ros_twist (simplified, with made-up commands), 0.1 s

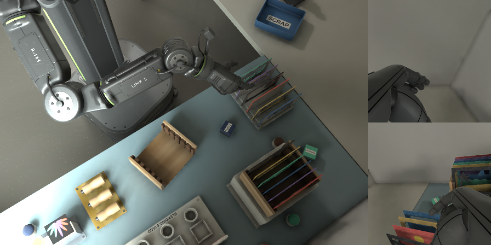R 604 51 201, 17 76 -63, 97 -26 -4, 43, tips 13 0 105, 13 74 105, 5 37 63, -8 33 56, -18 33 51. L 512 262 414, 83 -24 -50, -29 -96 -2, 81, tips 13 10 103, 18 -89 104, 3 -89 105, -11 -90 102, -24 -88 86. Base. Camera 789 -379 1030, -24 26 -94, 75 66 -1

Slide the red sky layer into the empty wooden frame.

right_twist: {linear: {x: 0.077, y: -0.029, z: -0.114}, angular: {x: 0.00, y: 0.00, z: 0.00}}
right_gripper: {position: 0.026}
right_thumb: {thumb_x: 0.000, thumb_y: 0.034, thumb_z: 0.002}
right_index: {index_x: 0.000, index_y: -0.038, index_z: 0.001}
right_middle: {middle_x: 0.000, middle_y: 0.000, middle_z: 0.000}
right_ring: {ring_x: 0.000, ring_y: 0.000, ring_z: 0.000}
right_little: {little_x: 0.000, little_y: 0.000, little_z: 0.000}
left_twist: {linear: {x: 0.000, y: 0.000, z: 0.000}, angular: {x: 0.00, y: 0.00, z: 0.00}}
left_gripper: {position: 0.081}
left_thumb: {thumb_x: 0.000, thumb_y: 0.000, thumb_z: 0.000}
left_index: {index_x: 0.000, index_y: 0.000, index_z: 0.000}
left_middle: {middle_x: 0.000, middle_y: 0.000, middle_z: 0.000}
left_ring: {ring_x: 0.000, ring_y: 0.000, ring_z: 0.000}
left_little: {little_x: 0.000, little_y: 0.000, little_z: 0.000}
cmd_vel: {linear: {x: 0.000, y: 0.000}, angular: {z: 0.00}}
